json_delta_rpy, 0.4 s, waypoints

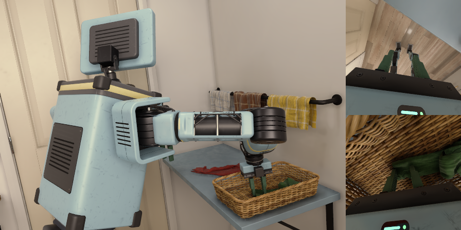R 464 -343 827, 4 -4 -100, 77 -63 5, 32. L 346 49 942, 1 0 -100, -12 -99 0, 49. Base. Camera -435 -911 1352, 65 74 -17, 73 -67 -13

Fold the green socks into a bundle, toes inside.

{"right": {"position": {"x": 0.9, "y": 0.4, "z": -2.1}, "rotation": {"roll": 0.0, "pitch": -0.1, "yaw": 0.1}}, "left": {"position": {"x": 0.2, "y": 0.1, "z": 0.1}}, "base": {"forward": 0.1, "left": 0.0, "turn_left": 0.0}}
